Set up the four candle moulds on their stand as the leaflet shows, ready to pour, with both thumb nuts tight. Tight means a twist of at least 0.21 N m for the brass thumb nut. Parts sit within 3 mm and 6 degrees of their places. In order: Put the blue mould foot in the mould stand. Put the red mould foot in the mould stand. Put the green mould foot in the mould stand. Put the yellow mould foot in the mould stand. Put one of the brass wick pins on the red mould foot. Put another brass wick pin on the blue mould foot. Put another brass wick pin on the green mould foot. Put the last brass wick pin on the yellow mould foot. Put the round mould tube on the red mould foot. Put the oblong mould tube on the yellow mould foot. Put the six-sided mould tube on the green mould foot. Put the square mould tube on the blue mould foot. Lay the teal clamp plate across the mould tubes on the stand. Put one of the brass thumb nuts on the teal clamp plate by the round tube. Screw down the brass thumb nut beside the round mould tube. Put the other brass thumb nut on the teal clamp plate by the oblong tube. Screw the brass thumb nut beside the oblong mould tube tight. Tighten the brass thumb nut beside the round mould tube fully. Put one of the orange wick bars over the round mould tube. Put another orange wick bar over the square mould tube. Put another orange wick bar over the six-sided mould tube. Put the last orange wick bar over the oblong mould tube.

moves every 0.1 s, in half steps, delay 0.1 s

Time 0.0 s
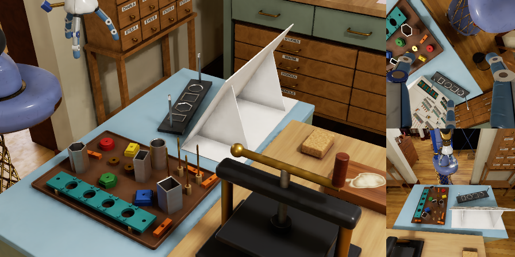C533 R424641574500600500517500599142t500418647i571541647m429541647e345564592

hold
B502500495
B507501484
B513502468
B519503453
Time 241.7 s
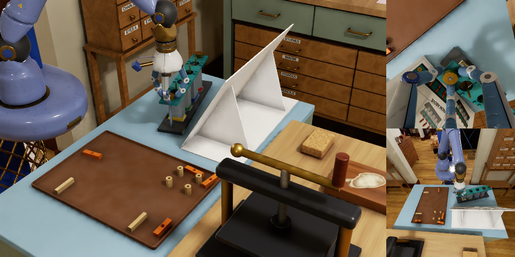C533 R479683566500600499493501600036t500474647i523513646m478513646e412579588

R500498500500398500500
R500498498500436500500
R500500500500476500500
hold
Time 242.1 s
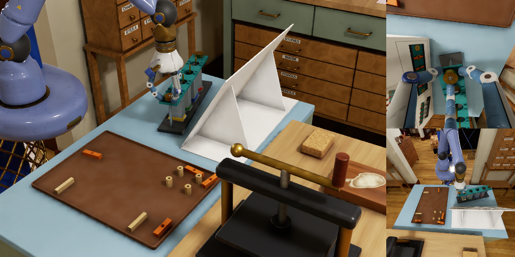C533 R479683566500600499447501585036t500474647i523513646m478513646e411578585

hold
Rt500503500i499499500m502499500
R498500500500510500500t500505500i497498500m504498500
R500500500500548500500t500505500
R500498500500588500500t500505500i497498500m504498500
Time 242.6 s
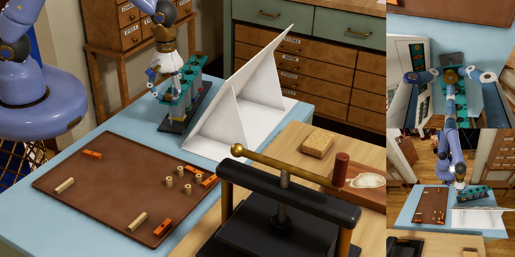C533 R479683566500600499453501588031t500477647i521512646m480512646e412578585

R500498500500608500500t500499500i496498500m504498500e507504527
R500500500500612500500m499500500
R500500500500612500500t500502499i500501500m500498499
R498500500500610498500t500508498i495498498m506495497
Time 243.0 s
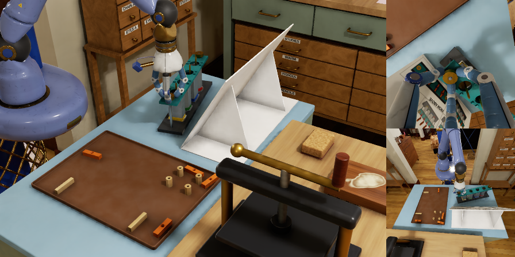C533 R479683566500600500518500598028t500477647i518510646m482512647e413579589

R500500500500610498500t500511496i490495495m512493495e505508531
R500498500500610500500t500512495i486492493m515491493
R500498502500612500500m513489493
R500498502500612500500t500510496i487498495m508487495
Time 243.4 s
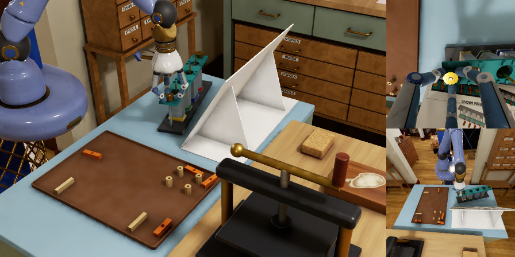C533 R479683566500600500589500545024t500480646i519506646m486515646e414581596

R500498500500612500500t500509496i488504496m504485495e509512531
R500498498500608500500t500510496i486507496m504480494
R498498496498582500500t500511495m503477493
R496498496500554500500
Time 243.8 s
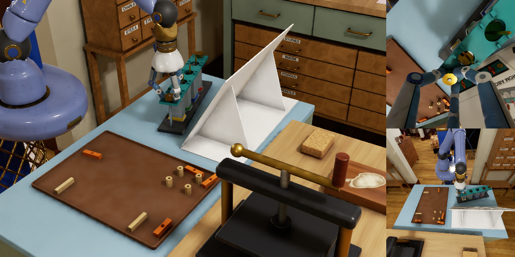C533 R480683566500600500595500469023t500480646i517507645m487517646e416583602

R500500500500500500500i488501496
hold
hold
hold
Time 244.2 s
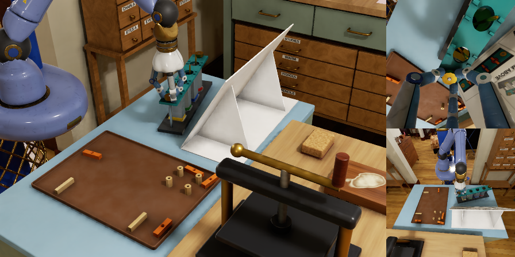C533 R480683566500600500594500465023t500479647i515509645m487515646e416583602

hold
Ri491499497m506482494
R496498500500500500500t500506498i495500499m504494498
R496498498500498500500t500499500i499500500m499500500
R496500498500496500500i501500500m499500500
R494500497500492500500t500498500i501501499m498499500
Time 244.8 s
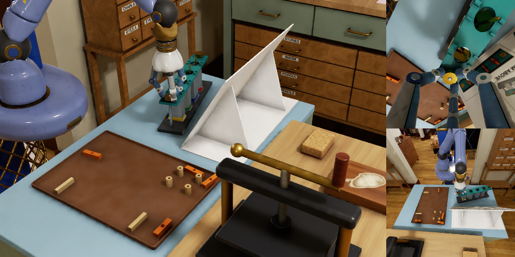C533 R480683566500600500594500466025t500479647i516510646m487517646e416583601

R494500497502476500500t500498500i501501499m497499500
R498500498502460500500t500496500i501501499m496500500
R500500498500468500500i502501500m496500500
hold
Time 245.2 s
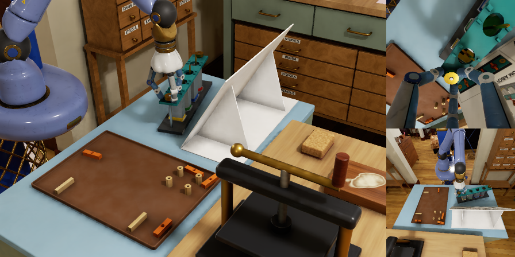C533 R479683566500600500598500482031t500476647i519512646m484517646e415582599

Rt500499500i501500500m499501500
hold
Rt500504500i500499501m499494501
Rt500509500i495496501m503491501
R500500500500504500500t500513500i492495501m507490500
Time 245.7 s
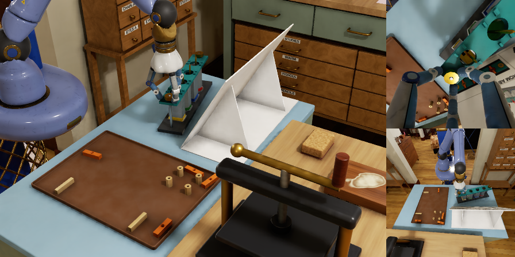C533 R479683566500600500599500487032t500476647i520512646m481515647e415582599

R500500500500516500500t500502499i498499499m502497499
R498500500500526500500t500507495i490494493m510493493
R500500500500532500500t500514490i480489486m520487486
R500498500500532500500t500520488i473486482m525484482e504506517
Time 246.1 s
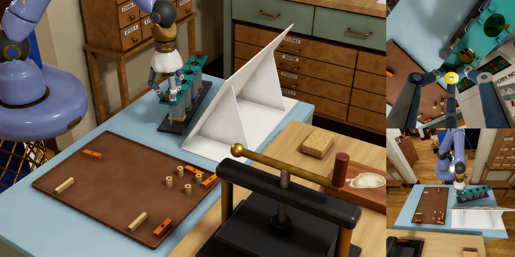C533 R479683566500600500597500474024t500481646i519510646m483512646e415583600

R498498500500532500500i473487483m524483483
R498496502500532500500i472489484
R500496502500534500500t500519490i471490483m521481484
R500496502500532500500i470491483
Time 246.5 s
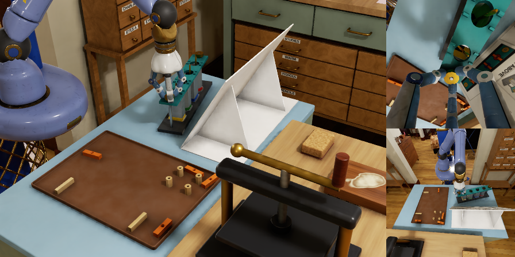C533 R479683566500600500588500453023t500482645i520506645m487514645e416584603

R500496502500524500500i469493483m519478484
R500496500500516500500
R500496500500512500500
R500496500500512500500i469494483m519477484
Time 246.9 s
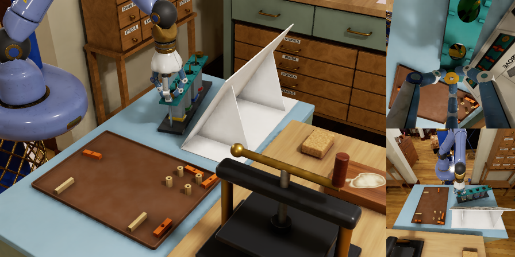C533 R479683566500600500580500439023t500482645i520506645m487514645e417584604

R500496500500512500500
R500496500500512500500
R500496500500512500500i469495483m519477484
R500496500500512500500
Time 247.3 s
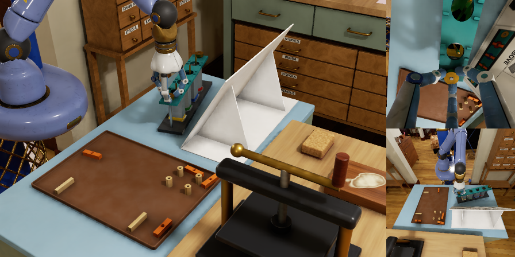C533 R479683566500600500575501433023t500482645i520507645m486513645e417585604

R500496500500512500500
R500496500500512500500t501519490i468495482m519476483
R500500500500498500500
hold
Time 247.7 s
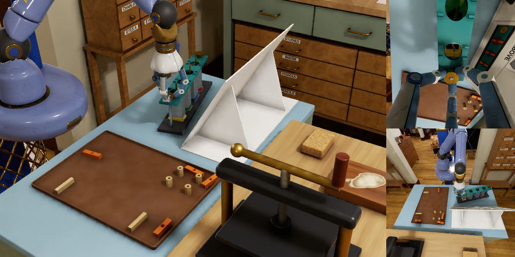C533 R479683566500600500570501429023t500482645i519507645m486513645e417585605

hold
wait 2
Rt501513494i480494490m516487490
Rt500503499i495499498m503496498
Rt500499500i500501500m499500500
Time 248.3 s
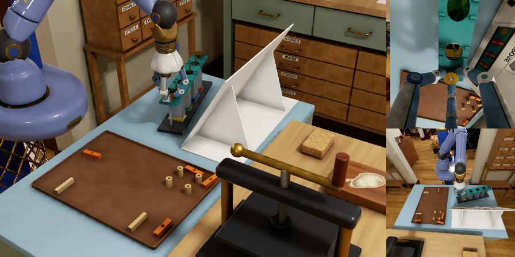C533 R479683566500600500573501431024t500481645i519508645m484512646e417585604

Rt500499500i500501500
Rt500498500i500502500m498500500
Rt500498500i501502500m498500500
Rt500498500m497501500
Ri501502500
Ri501501500m499500500
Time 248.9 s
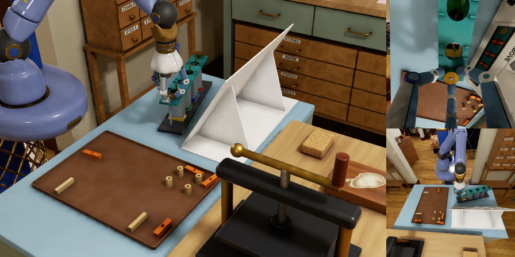C533 R479683566500600500572501431030t500478646i521510646m481513646e417585604

Rt500498500i501501500m498500500
R500492500t500497501i501501501m497500501
R500474500t500497501i501502501
R500458502500496500500
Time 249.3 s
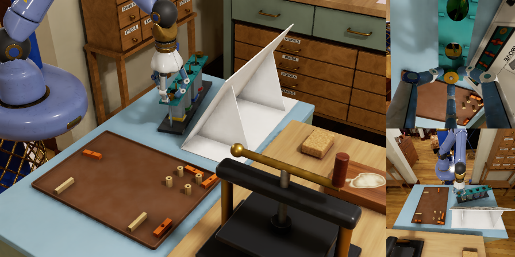C533 R479681566500600500572501431035t500475646i523512646m478514647e416584604

R503450510500482500500m499500500
R506454521500470500500t500499500m499500500
R509472525500464500500
R509490527500462500500
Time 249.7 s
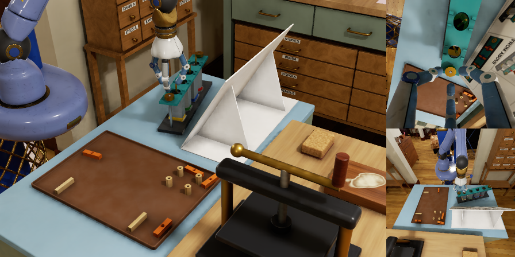C533 R480672570500600500584500445037t500473647i523513647m477514647e412581603

R511498527500462500500
R509498527500462500500
R509498527500460500500e499502506
R509498529502460500500
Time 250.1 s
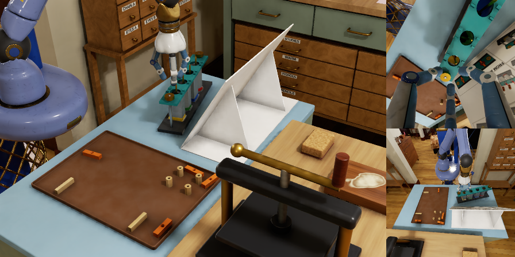C533 R482672575500600500596500471037t500473646i523513647m477514647e411580604

R509498529502462500500
R509496527500462500500
R509498527500460500500
R509498527500460500500
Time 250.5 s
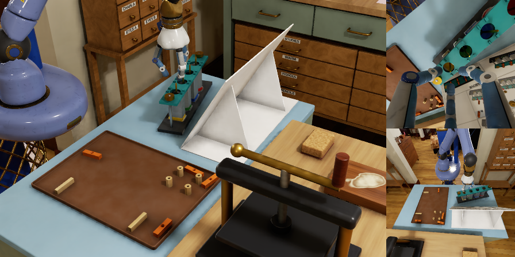C533 R484671581500600500600500496037t500473646i523513647m477514647e411580604

R509498525500462500500
R509498527500462500500
R509498529502460500500
R509496529502460500500
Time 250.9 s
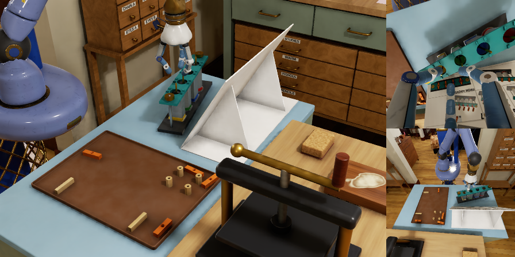C533 R486671587500600500597500525037t500473646i523513647m477514647e412581604

R509496527500462500500
R509498527500462500500
R509498527500460500500e503504508
R509498527500460500500
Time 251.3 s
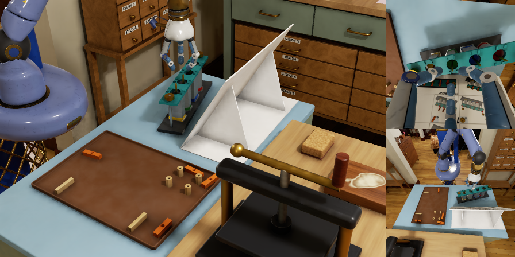C533 R489670593499600500583501556037t500473646i523513647m477514647e412581604

R509498529500462500500
R509496527502462498500
R509496527502460500500
R509498527500460500500
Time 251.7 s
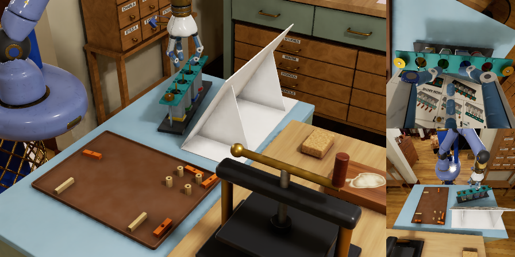C533 R490670599500600500564500577037t500473646i523513647m477514647e413582605

R509498527500462500500
R509498529500462500500
R509498527500460500500
R509498527500460500500
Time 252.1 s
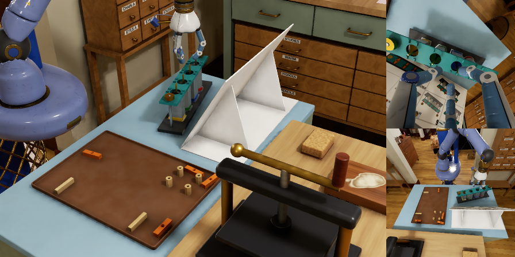C533 R492670605499600500542501591037t500473646i523513647m477514647e414583605

R509496527502462498500
R509496527502462500500
R509498527500462500500e507508509
R509498529500460500500e507508511
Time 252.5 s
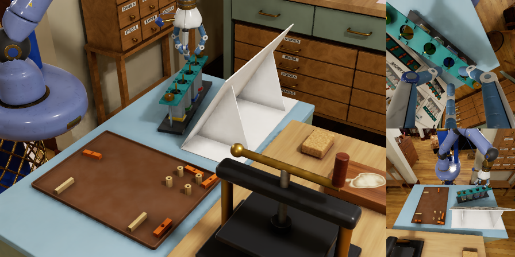C533 R495669611499600500511500599037t500473646i523513647m477514647e416585606

R509498529500460500500e507508507
R509498527500460500500e508508503
R509498527500462500500e508510503
R509498527502462500500e508510503
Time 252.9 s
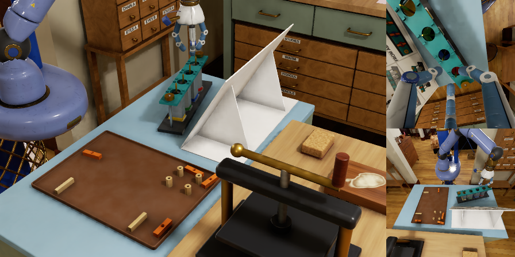C533 R497669617499600500481500598037t500473646i523513647m477514647e418587607

R509496527502460498500
R511496527500460498500
R509498529500462500500
R509498529500462500500
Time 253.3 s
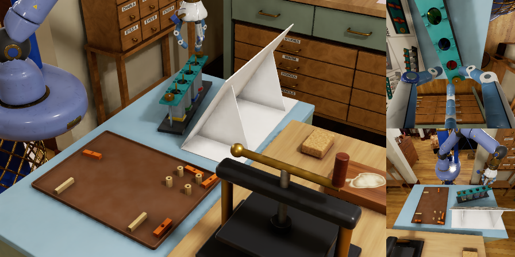C533 R499668623500600500454500589037t500473646i523513647m477514647e420589608

R509498527500460500500
R509498527500460500500
R509498527500462500500
R509496527502462500500
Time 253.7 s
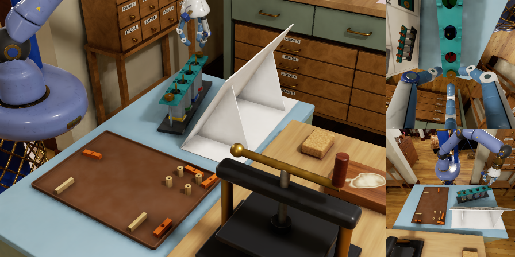C533 R501668629500600499430500572037t500473646i523513647m477514647e423592609

R509496527502462500500
R509504525500464500500
R508524521500470498500
R505540515500480500500
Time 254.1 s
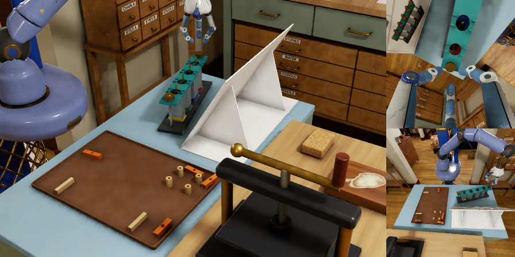C533 R503669634500600500414500551037t500473646i523513647m477514647e426595610

R501538506
R500530500
R498516498
hold
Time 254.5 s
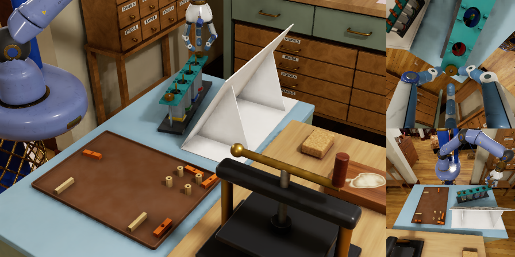C533 R503676635499600500412500548037t500473646i523513647m477514647e427597610

hold
hold
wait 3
R500512500
R500526502
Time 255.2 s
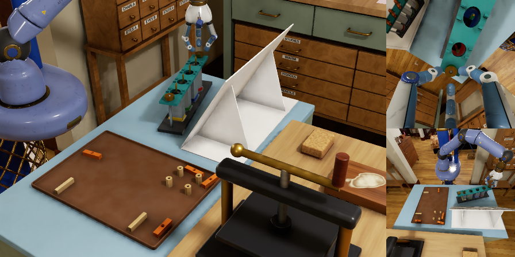C533 R503677635500600500412500548037t500473646i523513647m477514647e427597610

R498532500e501506508
R498526500
R498516500
R500506500
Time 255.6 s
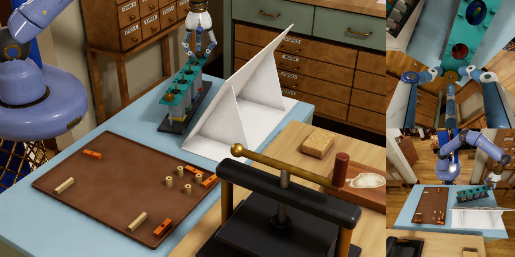C533 R502682635500600500412500548037t500473646i523513647m477514647e428598612

hold
hold
Rt500503500i498499500m502498500
R500500500500510498500t500505500i496498500m504497500
R500500500500548498500i496498500m504497500
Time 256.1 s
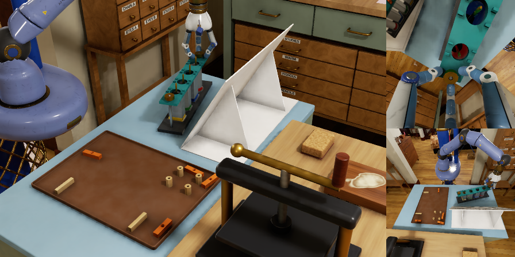C533 R503682635500600500413500549035t500475646i522513647m478513647e428598612

R500498500500588500500t500505500i496498500m505497500
R500498500500606500500t500505500i496497500m505497500
R500500500500610500500t500501499i497499499m502499499
R500500500500610500500t500504497i492496496m507496496e491506525
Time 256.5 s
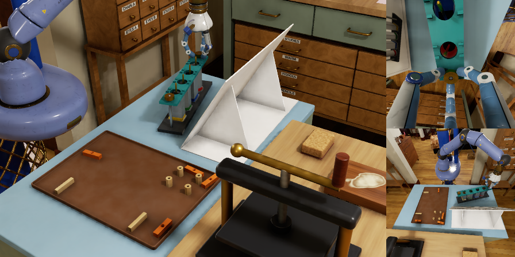C533 R503682635500600500458500591026t500479647i520510647m482511647e427599615

R500500500500612500500t500509495i487495493m511492493
R500498500500612498500t500511496i485495493m512489493
R500498498500612500500i486496494m509490494
R500498500500612500500t500510496m509489494
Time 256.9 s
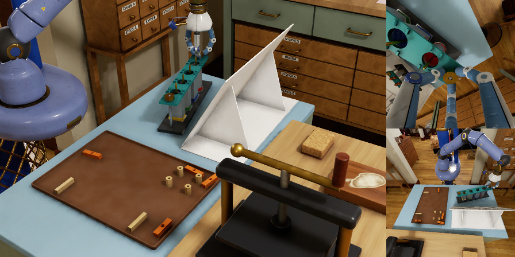C533 R503683635500600500538500593024t500479646i519508646m485512646e425600619

R500498500500612500500
R500498500500610498500i485497494m508489495e491508525
R500498500500612500500
R500498500500612500500
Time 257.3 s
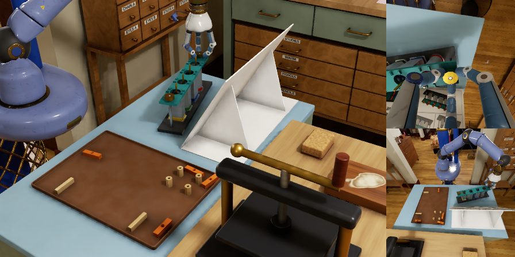C533 R503683635500600500589500545024t500479646i518508646m484511646e424601623

R500498500500612500500t500509496i488499495m507489495
R500498500498612498500t500507497i490500497m505490496
R500498500498612498500e494512523
R500498500500612500500i491500497m505490496
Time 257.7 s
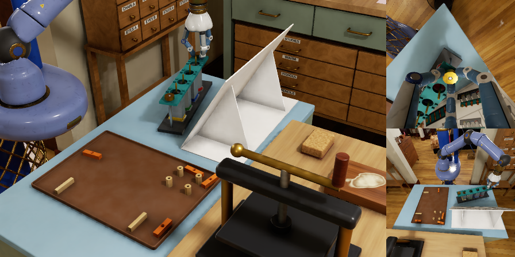C533 R503683635500600500594500465024t500479646i518509646m483511646e423603627

R500498500500612500500
R500498500500612498500
R500498500500612498500e494514521
R500498500500612500500
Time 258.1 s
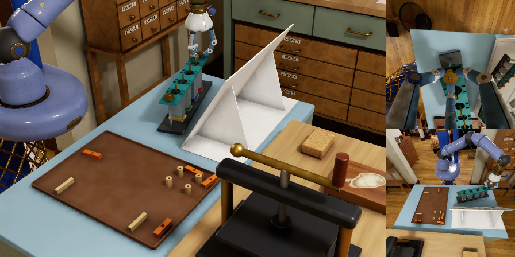C533 R503683635500600500529500404025t500479646i517510646m482510646e422607632

R500498500500612500500t500508497i491497496m508490495
R500498500500612500500t500507497i492497497m507491496
R500498500500612500500m508490495
R500498500498610500500m507490496e496518518
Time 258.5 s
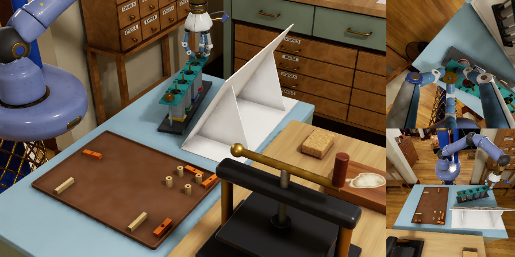C533 R503683635500600500450500414025t500479646i517510646m482510646e422610634

R500498500498604498500t500506498i494498498m506493497
R502498502500568498500t500502499i498499499m502497499
Rt500499500i500501500m499500500
R500498500500496500500t500498500i500501499m498500500
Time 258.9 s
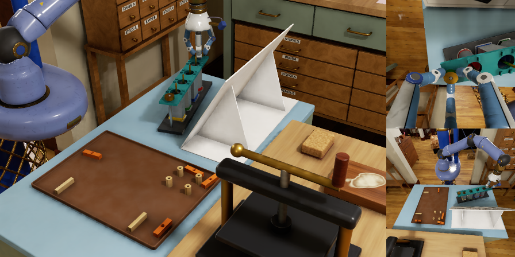C533 R503683635500600500410500457026t500480646i519510647m482512647e421612637

R500500500500480500500t500497500i500502499m498500499
R500500498500470500500t500497500i501502499m498500499
R500500498500464500500m498501500
R500500500500464500500
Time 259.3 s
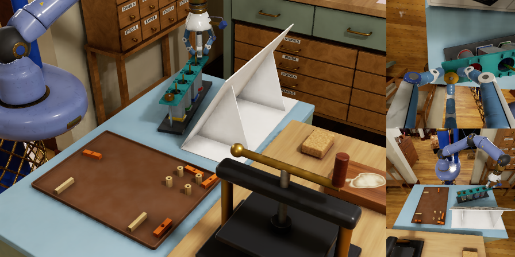C533 R503683635500600500418500443031t500476646i520512646m479512646e421611636

R500500500500464502500t500499500i502501500m499501500
R498500500500464502500
R498500500500458500500m499500500e498498500
R498500500500434500500i501500501
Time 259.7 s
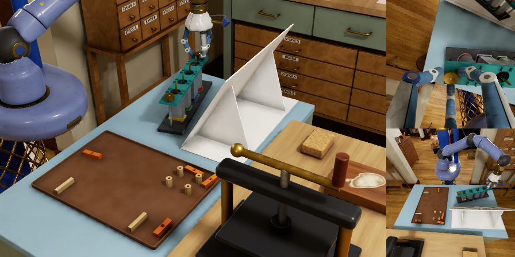C533 R503683635500600500436500423034t500475646i521513646m478513646e422610635

R500500500500408500500t500499501
R502498498500394500500
R500498498500390500500t500499500e501488488
R500498500500390500500
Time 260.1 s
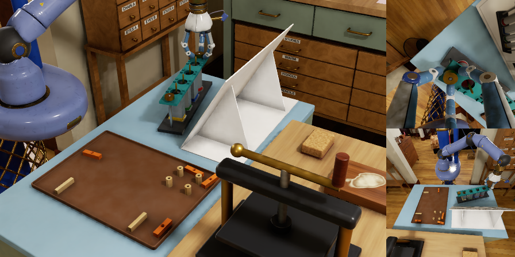C533 R503683635500600500499500400035t500474647i522513647m478512646e422607632

R500500500500392500500
R500500500500390500500
R498500500500390502500
R498500500500392502500e506492484
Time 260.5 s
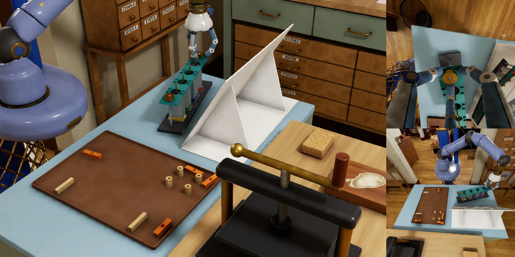C533 R503683635500600500564500423036t500474646i522513647m478512646e422605629

R500498500502392502500
R500498500500390500500
R500500500500390500500
R500500500500390500500
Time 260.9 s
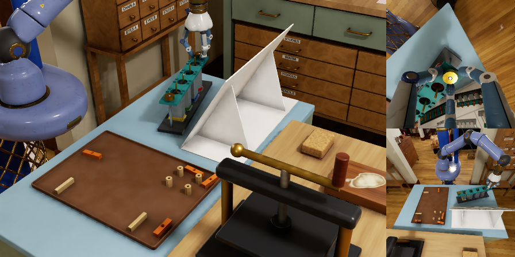C533 R503683635500600500600500503036t500474646i522513647m478512646e424602624

R500500500500390502500e506494484
R500500500500390502500
R500500500500392500500
R500498500502392500500
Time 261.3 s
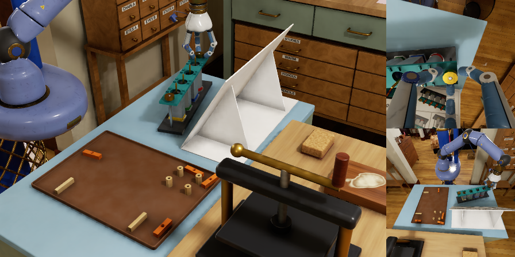C533 R503683635500600500567500574036t500474646i522513647m478512646e425600620

R498498500500390502500e504496482
R500500500500390502500
R500500500500390500500
R500500498500392500500
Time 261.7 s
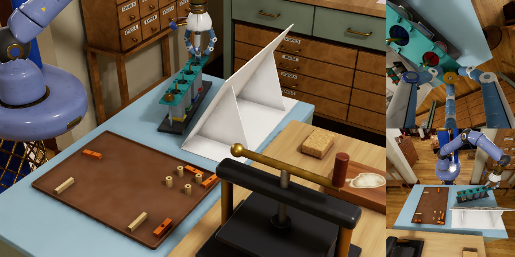C533 R503683636500600500502500600036t500474646i522513647m478512646e426600617

R498500500500392500500e504496484
R500500502500390500500
R500500500500398500500
R500498500500436500500
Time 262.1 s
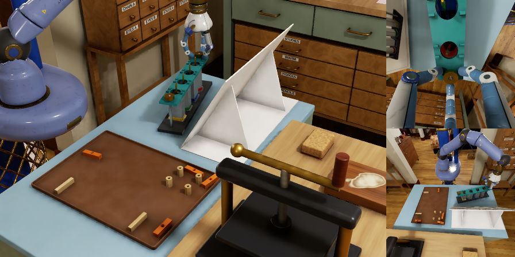C533 R503683636500600500423500564035t500474646i522513647m478512646e427599612

R498498500500476500500
R498500500
hold
hold
